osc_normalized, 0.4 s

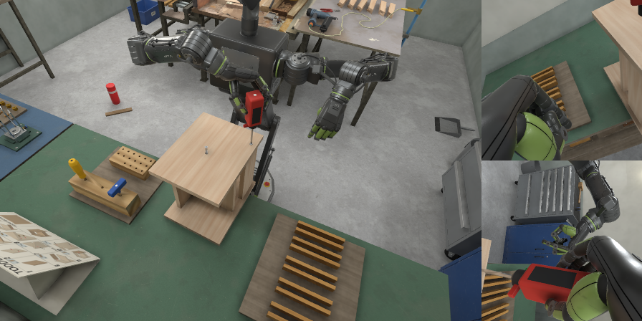R 402 180 1273, 34 56 -76, -81 59 7, 37, tips 15 21 124, 21 74 125, 4 73 125, -13 72 121, -28 90 109. L 306 364 1157, 3 -22 -97, -100 -8 -1, 0, tips 21 -44 80, 18 -48 125, 7 -44 74, -10 -40 67, -22 -39 59. Base. Camera 995 379 1778, -60 -22 -77, -41 91 6

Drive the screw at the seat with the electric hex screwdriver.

[-0.054, -0.002, 0.006, 0.004, -0.091, 0.001, 0.56, 0.012, 0.125, -0.058, -0.006, -0.066, -0.015, 0.005, -0.031, -0.011, 0.002, -0.013, -0.003, 0.000, -0.019, 0.007, 0.001, -0.002, 0.000, 0.000, 0.000, 0.000, 1.00, 0.000, 0.000, 0.000, 0.000, 0.000, 0.000, 0.000, 0.000, 0.000, 0.000, 0.000, 0.000, 0.000, 0.000, 0.000, 0.000, 0.000, 0.000]
